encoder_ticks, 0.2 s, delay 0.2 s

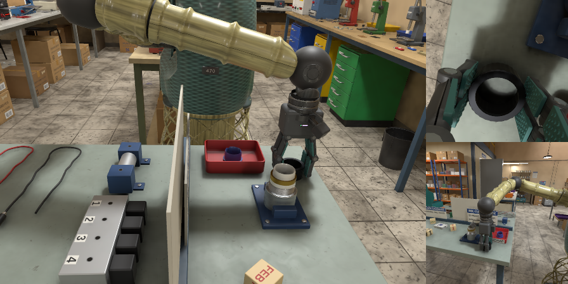R joints 105 10 74 95 104 76 -99, 679 177 884, 0 0 -100, 1 -100 0, 56. Torso joints 545. Base. Camera 1298 -52 1270, -88 6 -46, 5 100 4
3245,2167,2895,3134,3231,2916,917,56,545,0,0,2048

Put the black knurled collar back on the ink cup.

3267,2170,2912,3132,3253,2937,911,47,546,0,0,2048
